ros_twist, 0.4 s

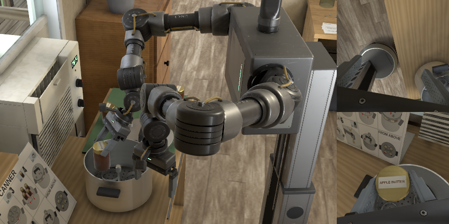R 575 -25 233, 58 27 -77, 42 -91 0, 57. L 400 316 369, 0 0 -100, 77 -64 0, 110. Base. Camera 441 1367 1334, -6 -82 -56, -100 6 2

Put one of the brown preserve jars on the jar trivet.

right_twist: {linear: {x: 0.001, y: 0.001, z: -0.189}, angular: {x: 0.00, y: 0.00, z: 0.00}}
right_gripper: {position: 0.047}
left_twist: {linear: {x: 0.000, y: 0.000, z: 0.000}, angular: {x: 0.00, y: 0.00, z: 0.00}}
left_gripper: {position: 0.110}
cmd_vel: {linear: {x: 0.000, y: 0.000}, angular: {z: 0.000}}
